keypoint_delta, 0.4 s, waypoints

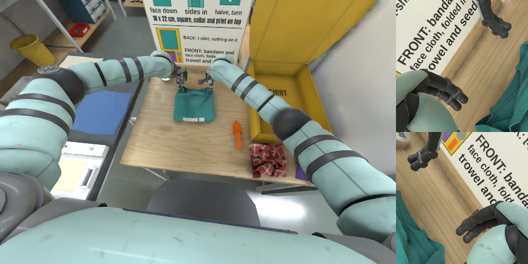R 49 499 514, -2 100 5, -16 -5 99, 45, tips 13 10 105, 18 69 105, 3 68 105. L -87 499 525, 2 100 4, -38 4 -92, 46, tips 12 -10 105, 18 -69 105, 4 -68 105. Base. Head 7 55. Camera 1336, -1 89 45, 100 2 0

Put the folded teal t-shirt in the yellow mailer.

R497499503503493478506507470t500500500i500499500m500500500 L504500498488492470490507479t500500500i500500500m500500500
